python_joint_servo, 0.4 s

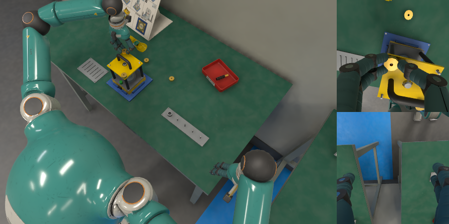R joints 115 127 -55 119 122 -108 -62, 322 -427 203, 1 1 -100, 0 100 1, 126, tips 0 -75 146, 12 74 147, -12 74 147. L joints 134 81 -81 100 -70 99 -29, 514 254 152, 0 0 -100, 18 -98 0, 13, tips 0 15 144, 12 -15 146, -12 -15 145. Torso joints 322. Base. Camera 98 -376 968, 33 31 -89, 65 -76 -2
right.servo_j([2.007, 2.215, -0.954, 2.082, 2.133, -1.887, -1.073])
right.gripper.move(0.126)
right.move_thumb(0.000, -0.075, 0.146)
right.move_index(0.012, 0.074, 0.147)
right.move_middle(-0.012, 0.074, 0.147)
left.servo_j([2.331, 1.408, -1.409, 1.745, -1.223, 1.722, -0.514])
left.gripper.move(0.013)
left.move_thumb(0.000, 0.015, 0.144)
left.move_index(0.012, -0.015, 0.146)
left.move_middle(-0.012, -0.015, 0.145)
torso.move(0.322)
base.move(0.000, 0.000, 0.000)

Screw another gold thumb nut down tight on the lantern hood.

left.servo_j([2.267, 1.411, -1.320, 1.755, -1.245, 1.749, -1.372])
left.gripper.move(0.000)
left.move_thumb(0.000, 0.004, 0.140)
left.move_index(0.012, -0.007, 0.143)
left.move_middle(-0.012, -0.008, 0.143)
